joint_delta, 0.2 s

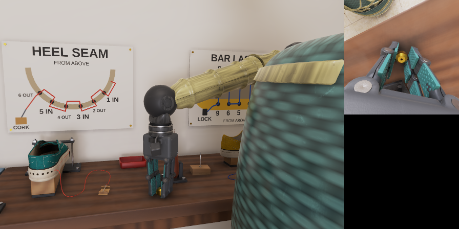R joints 112 13 78 119 106 75 -38, 490 156 20, 0 -1 -100, 64 77 -1, 24. Torso joints 417. Camera -180 319 315, 95 -27 -14, -27 -96 2

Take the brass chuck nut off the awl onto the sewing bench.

R500500500500500500500514
